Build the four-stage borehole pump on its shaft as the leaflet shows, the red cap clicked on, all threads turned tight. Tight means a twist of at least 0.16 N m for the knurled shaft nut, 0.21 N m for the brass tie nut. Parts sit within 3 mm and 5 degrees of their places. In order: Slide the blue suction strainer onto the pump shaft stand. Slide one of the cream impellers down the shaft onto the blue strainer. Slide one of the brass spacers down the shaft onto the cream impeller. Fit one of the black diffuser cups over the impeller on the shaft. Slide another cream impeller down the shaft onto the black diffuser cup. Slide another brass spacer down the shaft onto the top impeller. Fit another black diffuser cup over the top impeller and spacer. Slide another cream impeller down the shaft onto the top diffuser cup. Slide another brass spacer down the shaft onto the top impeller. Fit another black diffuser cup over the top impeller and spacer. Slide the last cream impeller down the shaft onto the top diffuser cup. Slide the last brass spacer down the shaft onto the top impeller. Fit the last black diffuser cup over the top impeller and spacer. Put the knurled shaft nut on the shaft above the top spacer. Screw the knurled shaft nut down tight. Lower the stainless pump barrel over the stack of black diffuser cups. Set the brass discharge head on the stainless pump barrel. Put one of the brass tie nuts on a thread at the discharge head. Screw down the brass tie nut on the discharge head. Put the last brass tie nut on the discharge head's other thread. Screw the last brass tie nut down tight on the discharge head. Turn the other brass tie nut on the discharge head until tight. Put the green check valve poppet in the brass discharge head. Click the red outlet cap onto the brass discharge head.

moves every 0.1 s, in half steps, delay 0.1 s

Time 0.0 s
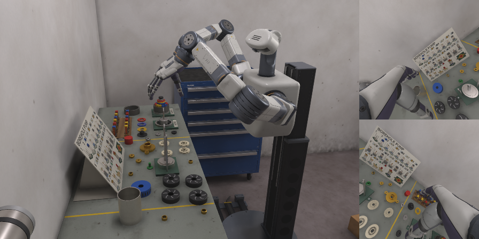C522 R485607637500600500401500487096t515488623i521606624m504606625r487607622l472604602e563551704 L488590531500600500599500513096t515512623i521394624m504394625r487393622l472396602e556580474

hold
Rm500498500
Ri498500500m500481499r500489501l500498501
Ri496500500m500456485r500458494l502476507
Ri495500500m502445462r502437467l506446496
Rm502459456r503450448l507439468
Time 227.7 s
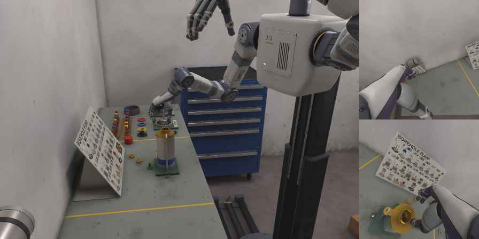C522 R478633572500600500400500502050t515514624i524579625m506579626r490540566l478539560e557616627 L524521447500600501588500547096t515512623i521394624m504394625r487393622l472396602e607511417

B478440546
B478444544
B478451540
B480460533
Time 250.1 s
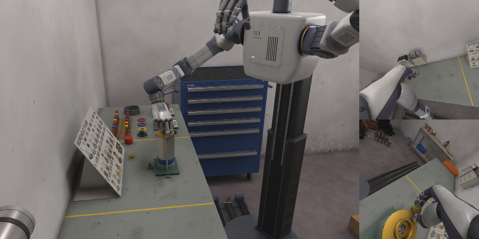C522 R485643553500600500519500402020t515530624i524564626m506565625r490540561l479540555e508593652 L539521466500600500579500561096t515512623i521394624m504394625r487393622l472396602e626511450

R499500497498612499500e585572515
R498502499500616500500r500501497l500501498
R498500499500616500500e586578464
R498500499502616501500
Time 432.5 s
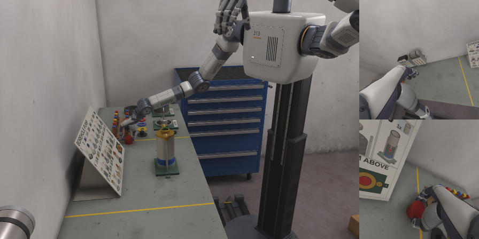C522 R427687633500600499404500529040t515520624i524575625m506575625r490541565l478539559e527611647 L539521466500600500579500561096t515512623i521394624m504394625r487393622l472396602e626511450

Rt504534489i498483496m499485495
Rt504534489i498481496m500483495r500500497l501501497
Rr500500497
Rl500500498
Rt503535488r500500497l500500498
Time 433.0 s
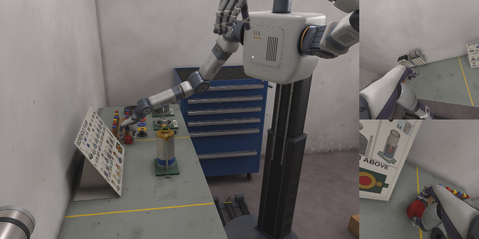C522 R427687633500600499404500529039t516521624i524574625m506574625r490540561l479540555e527611647 L539521466500600500579500561096t515512623i521394624m504394625r487393622l472396602e626511450

hold
R500492500r500501497l500501498
R500478500
R499452502500490500500
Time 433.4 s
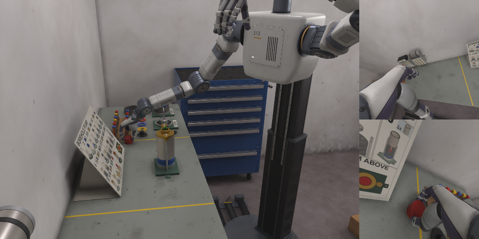C522 R427686632500600499404500529039t515521624i524574625m506574625r490541558l479541552e527611648 L539521466500600500579500561096t515512623i521394624m504394625r487393622l472396602e626511450

R499426502500476500500r499501499l500501498
R504410495500466500500
R512408486500460500500
R528416468501454498500r500501499
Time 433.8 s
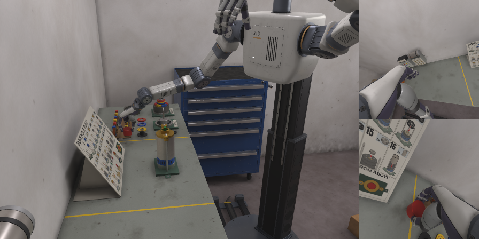C522 R428669632499600500400499509038t515521624i524574625m506574625r490542557l478542551e529605660 L539521466500600500579500561096t515512623i521394624m504394625r487393622l472396602e626511450

R542420450501450498500
R555428434498448499500
R562436428498450499500
R565442425498450499500
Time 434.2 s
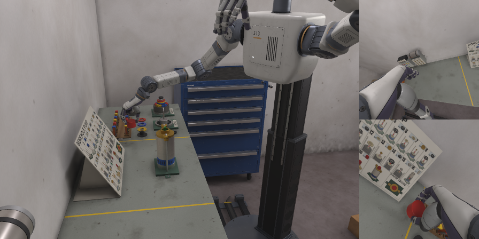C522 R438654620500600500403500475038t515521624i524574625m506574625r490543556l478542551e531597672 L539521466500600500579500561096t515512623i521394624m504394625r487393622l472396602e626511450

R566448423498450499500
R565452421498452499500
R566454419500452500500
R568456418501452498500
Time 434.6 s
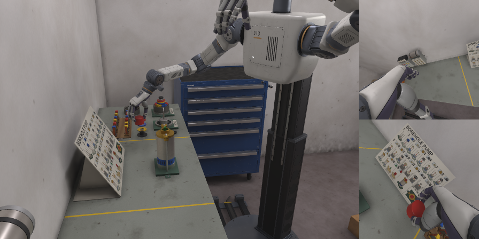C522 R452644604499600500417499444038t515521624i524574625m506574625r490543556l478542551e529591677 L539521466500600500579500561096t515512623i521394624m504394625r487393622l472396602e626511450

R568456420499454497500
R567458421498454499500
R568458420498452499500
R568460418498452499500
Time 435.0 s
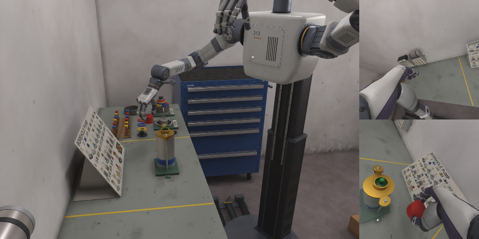C522 R466636588500600500440500420038t515521624i524574625m506574625r490543556l478542551e524587677 L539521466500600500579500561096t515512623i521394624m504394625r487393622l472396602e626511450

R568462418498450499500
R567470421500450500500
R563478424500450500500
R551494439498456499500
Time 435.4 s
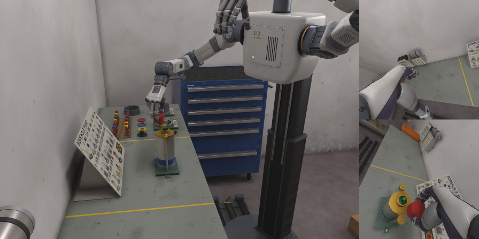C522 R479630572499600500471500404038t515521624i524574625m506574625r490543556l478542551e517587670 L539521466500600500579500561096t515512623i521394624m504394625r487393622l472396602e626511450

R530510463499466497500
R513516484501480498500
hold
R500504500498498499500
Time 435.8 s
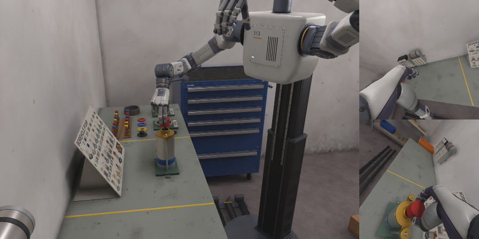C522 R484631567500600500488500401038t515521624i524574625m506574625r490543556l478542551e515590666 L539521466500600500579500561096t515512623i521394624m504394625r487393622l472396602e626511450

hold
R500500500
hold
hold
hold
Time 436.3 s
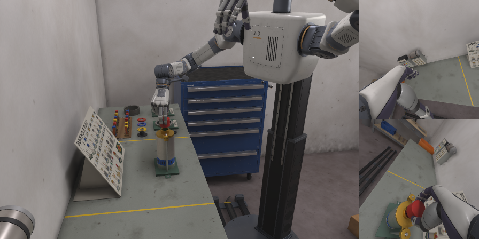C522 R483631567500600499488500401038t515521624i524574625m506574625r490543556l478542551e515590667 L539521466500600500579500561096t515512623i521394624m504394625r487393622l472396602e626511450

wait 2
R500510500t503536487i498480495m500482494
R501520503498500499500
R501526503
R499526502
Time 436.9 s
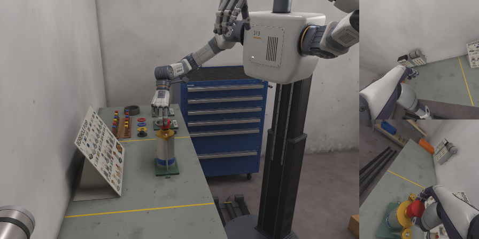C522 R484635567501600499488499401038t515521624i524574625m506574625r490543556l478542551e516590667 L539521466500600500579500561096t515512623i521394624m504394625r487393622l472396602e626511450

R500528500
R500528500
R500526500
R500522500
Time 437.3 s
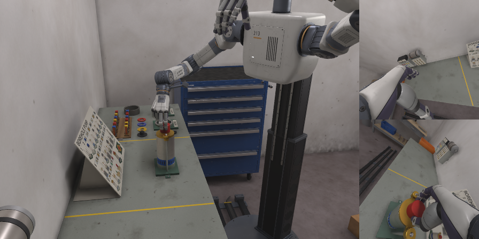C522 R484640567501600499488499401038t515521624i524574625m506574625r490543556l478542551e518592666 L539521466500600500579500561096t515512623i521394624m504394625r487393622l472396602e626511450

R500520500
R500524500t504537487
R500530500
R499534502
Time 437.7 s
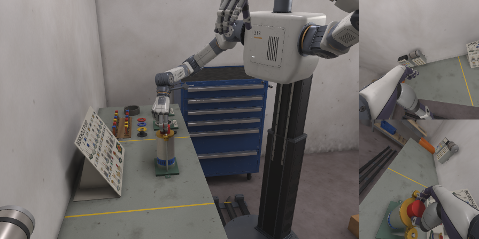C522 R484641567500600498488498401038t515521624i524573625m506574624r490543556l478542551e518593666 L540521467500600500579500561096t515512623i521394624m504394625r487393622l472396602e626511450

R499534502
hold
hold
hold
R499520502
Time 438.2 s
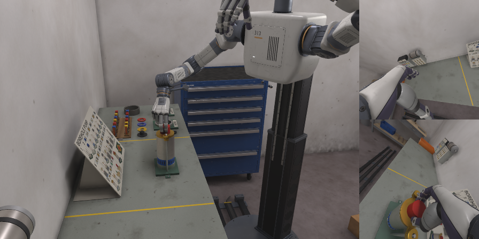C522 R484642567500600497488497401038t515520624i524573625m506573624r490543556l478542551e518593666 L540521466500600500579500561096t515512623i521394624m504394625r487393622l472396602e626511450

R499512502
R499504502
R499496502
R499496502
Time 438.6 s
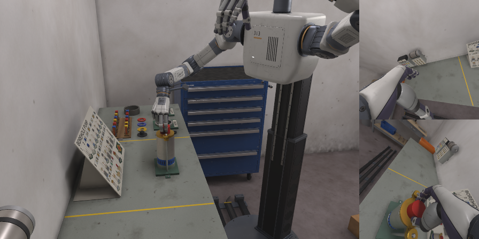C522 R484641567501600498488498401038t515520624i524573625m506574624r490543556l478542551e518593666 L539521466500600500579500561096t515512623i521394624m504394625r487393622l472396602e626511450

hold
hold
hold
hold
